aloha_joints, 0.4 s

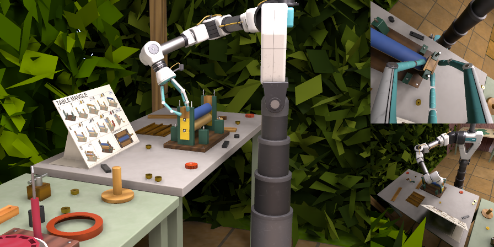R joints 80 51 -101 90 -72 91 140, 382 -203 172, -51 12 -85, 23 97 0, 37, tips 0 -29 199, 19 12 198, -19 12 198. Torso joints 474. Base. Camera 6 1903 634, 17 -96 -24, -98 -17 -1
[1.398, 0.885, -1.757, 1.566, -1.250, 1.594, 2.443, 0.21, 0.000, -0.029, 0.199, 0.019, 0.012, 0.198, -0.019, 0.012, 0.198, 0.474, 0.000, 0.000, 0.000]

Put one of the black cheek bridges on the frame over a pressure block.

[1.398, 0.885, -1.757, 1.566, -1.250, 1.594, 2.443, 0.29, 0.000, -0.032, 0.199, 0.027, 0.016, 0.200, -0.027, 0.016, 0.199, 0.474, 0.000, 0.000, 0.000]
